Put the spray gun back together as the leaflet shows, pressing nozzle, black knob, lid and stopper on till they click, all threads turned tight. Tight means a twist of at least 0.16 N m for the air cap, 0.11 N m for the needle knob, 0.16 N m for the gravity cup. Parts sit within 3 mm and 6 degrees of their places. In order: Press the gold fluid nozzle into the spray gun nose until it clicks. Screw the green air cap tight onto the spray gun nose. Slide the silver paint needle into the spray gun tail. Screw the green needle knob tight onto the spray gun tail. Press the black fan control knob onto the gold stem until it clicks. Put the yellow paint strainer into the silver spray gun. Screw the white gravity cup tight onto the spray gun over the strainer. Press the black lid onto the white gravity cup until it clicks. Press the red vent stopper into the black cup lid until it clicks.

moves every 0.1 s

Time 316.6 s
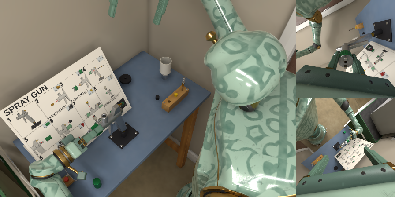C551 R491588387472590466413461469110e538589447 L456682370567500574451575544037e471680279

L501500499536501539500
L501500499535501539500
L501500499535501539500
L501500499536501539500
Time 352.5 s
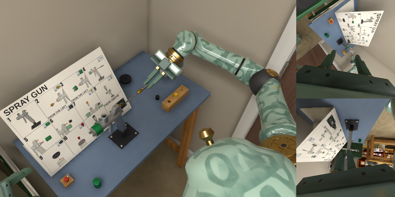C551 R495673409431556454570533436010e592651392 L429644308516564575480427566060e420651207

R497515501
R497517502
R496515501
R496512500
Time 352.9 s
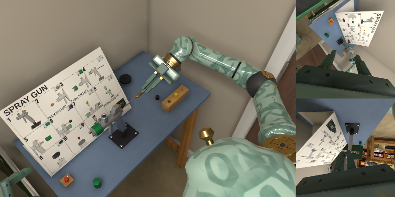C551 R493680410431556454570533436010e590654392 L429644308516564575480427566060e420651207

R495508497
R493503493
R490500489
R489499486
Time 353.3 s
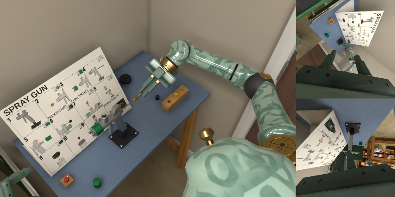C551 R490682407431557455569533436010e588655392 L429644308516564575480427566060e420651207

R489499487
R491499490
R494499492
R495500494
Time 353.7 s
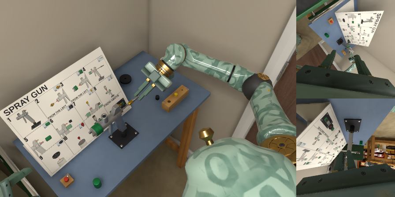C551 R486682403431557455569533436010e587656392 L429644308516564575480427566060e420651207

R496499495
R496499495
R498499496
hold
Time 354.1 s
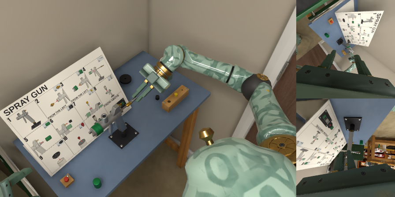C551 R485682401431557455569533436010e586656392 L429644308516564575480427566060e420651207

R500499499500499500500
R500499500
hold
hold
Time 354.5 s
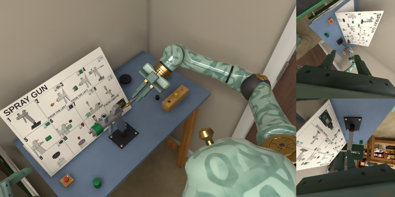C551 R485682401432557454570533437010e586656392 L429644308516564575480427566060e420651207

R497499495
R493499491
R490500488
R490499488
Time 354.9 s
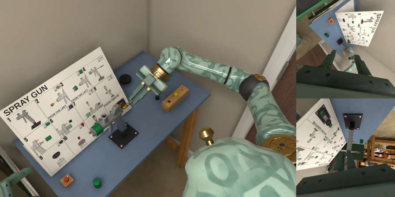C551 R482682398431557454570533436010e585657392 L429644308516564575480427566060e420651207

R492499490
R495499493
R496499495
R497499495
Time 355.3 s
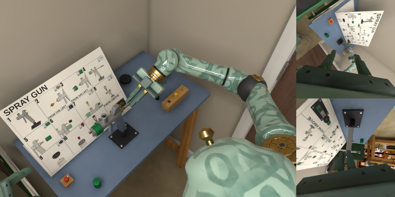C551 R479681395432557454570533437010e583657392 L429644308516564575480427566060e420651207

hold
hold
hold
R497500496
R493499491
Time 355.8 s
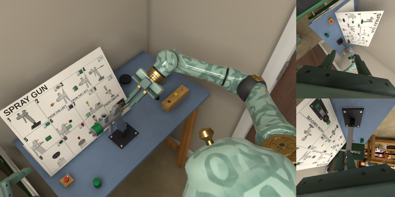C551 R478682394431557454570533436010e583658392 L429644308516564575480427566060e420651207

R491499489
R492499490
R494499492
R496500494
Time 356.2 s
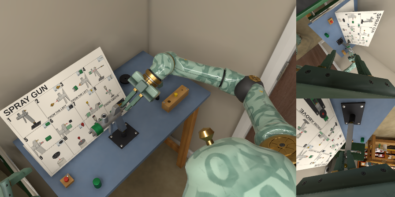C551 R476681391431557455570533436010e581658392 L429644308516564575481427566060e420651207

R496499494
hold
hold
R496500494500500501521
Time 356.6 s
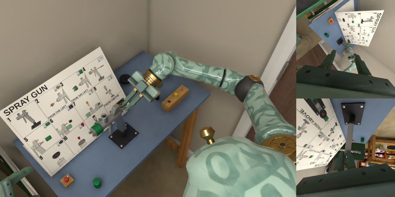C551 R476681391432557455570533436010e581658392 L430644308516564575481427566060e420651207

hold
hold
hold
hold
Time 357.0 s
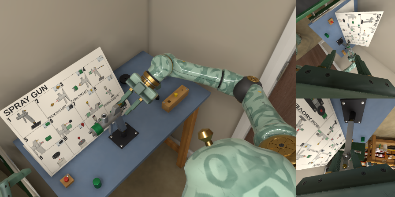C551 R474682389431557455570534436031e580659392 L429644307516564575480427566060e420651207

hold
hold
hold
hold
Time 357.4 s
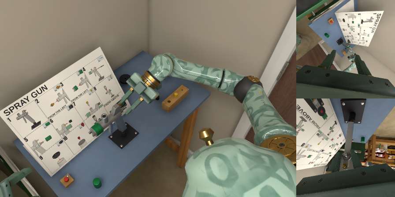C551 R474682389431557455569534436031e581659392 L429644308516564575480427566060e420651207

R503497502500500500517
R506494504
R512489508
R518485510500498500500
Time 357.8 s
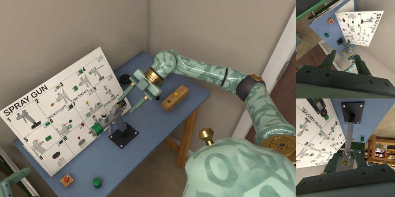C551 R478679392431557455570534436048e582657392 L429644308516564575480427566060e420651207

R527479510504492500500
R533474505509484501500
R535471489514475501500
R533472471518468502500
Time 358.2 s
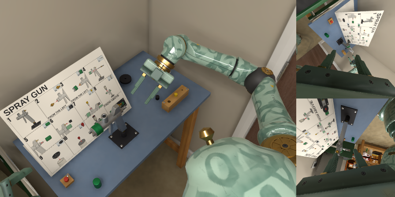C551 R491668391443563447582542463048e588650393 L429644308516564575480427566060e420651207

R523480455520465502500
R512489447521464502500
R499498446521464502500
R491504449521464502500
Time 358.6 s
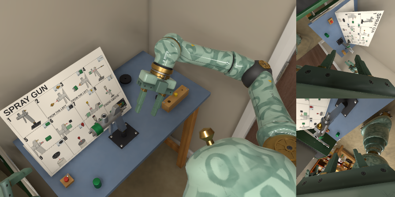C551 R494665370469579447585548521048e583644394 L429644308516564575480427566060e420651207

R484510454521464502500
R481513460521464502500
R477517466521464502500
R474519469521464502500
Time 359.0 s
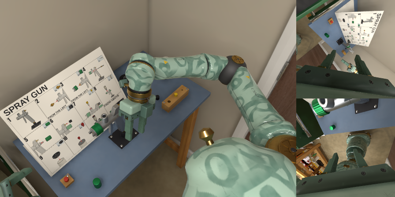C551 R486671354491592463559535573048e562638394 L429644308516564575480427566060e419651207

R470522472520464502500
R467525475520465502500
R464529478520467502500
R462532480518470503500
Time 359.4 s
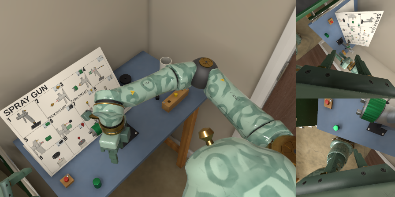C551 R471683344501599489514510598048e538632385 L429644308516564575480427566060e420651207

R460535482513478503500
R461538484508486502500
R465541488504494501500
R470541492
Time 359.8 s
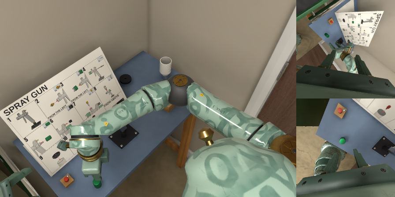C551 R456699338501600501496500600048e521636372 L429644308516564575480427566060e420651207

R481534497
R491524500
R498512501
hold
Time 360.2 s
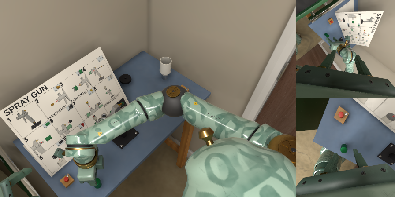C551 R452707337501600500496500600048e517642367 L429644308516564575480427566060e420651207

hold
hold
R500504499
R501508498
R501515496
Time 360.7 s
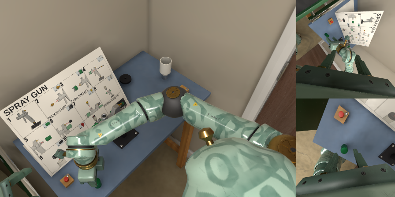C551 R452709337501600500497500600048e517644367 L429644308516564575480427566060e420651207

R501520495
R501522496
R501518499
R501512500
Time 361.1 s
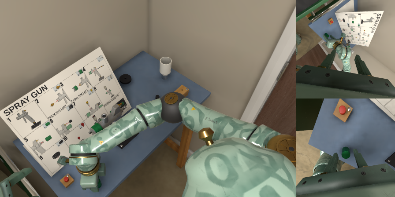C551 R452718336501600500497500600048e516649366 L429644308516564575480427566060e420651207

R501507500
hold
hold
hold
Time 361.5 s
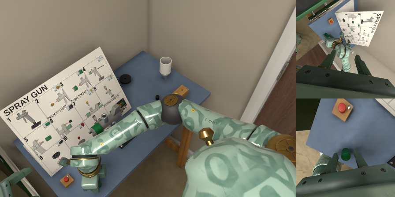C551 R452719336500600500497500600048e517650365 L429644308516564575480427566060e420651207

R500499500500499501460
R500499500500499500460
R501500500500500500460
hold
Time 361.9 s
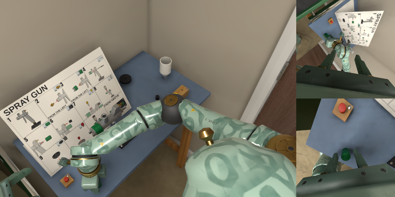C551 R452720336500600500496500600033e517650365 L429644308516564575480427566060e420651207

hold
R500499500500500500474
hold
hold
R501497499
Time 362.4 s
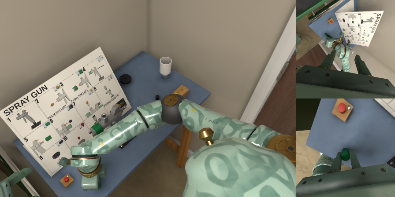C551 R452719336500600500496500600026e517650366 L429644308516564575480427566060e420651207

R501494499
R501485500
R501473500
R506463499
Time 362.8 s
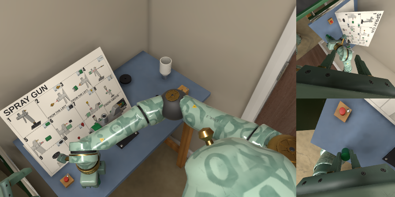C551 R453713336500600500496500600026e517646367 L429644308516564575480427566060e420651207

R515457499
R526459504498500501500
R536468513494501504500
R540479522487501508500
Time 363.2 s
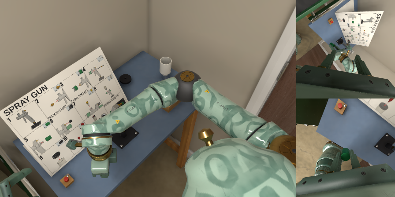C551 R464696339495600495497505600026e526637377 L429644307516564575480427566060e420651207

R538488528481502513500
R533493531478502516500
R529495532477502517500
R524496533477502518500
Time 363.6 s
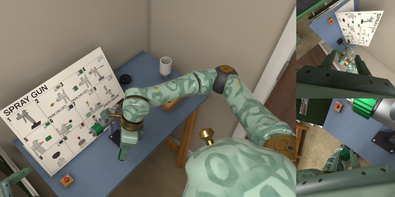C551 R477693352472590466494534594026e558647392 L429644308516564575480427566060e420651207

R521497534477503518500
R519497535477503518500
R518496536477503518500
R516496537477503518500
